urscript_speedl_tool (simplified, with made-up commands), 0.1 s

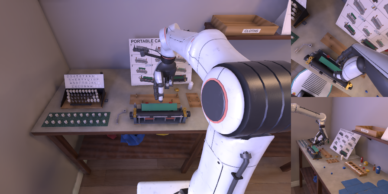R 74 504 504, 1 82 -57, -6 57 82, 26, tips 21 40 179, 34 97 181, 8 76 170, -14 57 93, -31 55 85. Base. Camera 628, 0 71 71, 100 0 0

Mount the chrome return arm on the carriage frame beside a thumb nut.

speedl(in_tool([0.000, 0.000, 0.000, 0.00, 0.00, 0.00]), a=5)
rq_move(95)
set_thumb([-0.003, -0.189, -0.041])
set_index([-0.042, 0.124, -0.038])
set_middle([0.010, 0.024, -0.196])
set_ring([0.000, 0.000, 0.000])
set_little([0.000, 0.000, 0.000])
set_base([0.000, 0.000, 0.00])
